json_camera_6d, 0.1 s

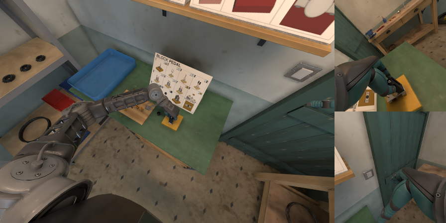R 415 -17 269, 0 -15 99, 100 1 0, 96, tips 15 -12 123, 21 106 124, 4 106 125, -13 107 122. L 27 41 709, 3 43 90, -88 -41 23, 9, tips 14 -30 124, 15 -63 126, 6 -45 63, -10 -43 56. Base. Head 31 64. Camera 776, 0 -44 -90
{"right": {"position": [0.415, -0.017, 0.269], "rotation": [0.008, -0.988, -0.151, 1.000, 0.009, -0.002], "gripper": 0.096, "thumb": [0.015, -0.012, 0.123], "index": [0.021, 0.106, 0.124], "middle": [0.004, 0.106, 0.125], "ring": [-0.013, 0.107, 0.122]}, "left": {"position": [0.027, 0.041, 0.709], "rotation": [-0.469, 0.801, -0.373, -0.883, -0.412, 0.226], "gripper": 0.009, "thumb": [0.014, -0.030, 0.124], "index": [0.015, -0.063, 0.126], "middle": [0.006, -0.045, 0.063], "ring": [-0.010, -0.043, 0.056]}, "base": [0.000, 0.000, 0.000], "head": [0.533, 1.115]}

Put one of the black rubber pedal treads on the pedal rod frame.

{"right": {"position": [0.415, -0.017, 0.269], "rotation": [0.008, -0.988, -0.152, 1.000, 0.009, -0.001], "gripper": 0.096, "thumb": [0.015, -0.012, 0.123], "index": [0.021, 0.106, 0.124], "middle": [0.004, 0.106, 0.125], "ring": [-0.013, 0.107, 0.122]}, "left": {"position": [0.027, 0.041, 0.712], "rotation": [-0.468, 0.802, -0.372, -0.883, -0.412, 0.225], "gripper": 0.000, "thumb": [0.016, -0.043, 0.121], "index": [0.017, -0.048, 0.121], "middle": [0.006, -0.045, 0.063], "ring": [-0.010, -0.043, 0.055]}, "base": [0.000, 0.000, 0.000], "head": [0.533, 1.115]}
